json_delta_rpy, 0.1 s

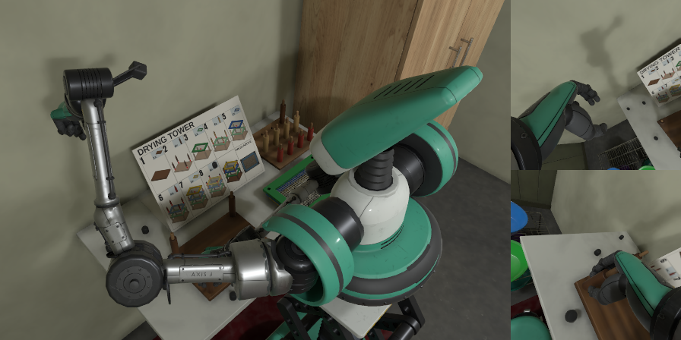R 286 244 62, 0 5 -100, 80 60 3, 15, tips 14 32 124, 23 62 125, 5 61 124, -10 43 56, -22 42 51. L 471 365 548, 0 1 -100, -100 0 0, 48, tips 15 -16 124, 24 -78 125, 7 -78 125, -10 -40 66, -22 -39 60. Base. Camera -228 598 1139, 49 -50 -71, -70 -71 2

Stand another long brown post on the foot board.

{"right": {"grip": 0.18, "index": {"index_x": 0.1, "index_y": 1.4, "index_z": 0.0}, "middle": {"middle_x": 0.0, "middle_y": 1.2, "middle_z": 0.0}}, "left": {"grip": 0.50}}
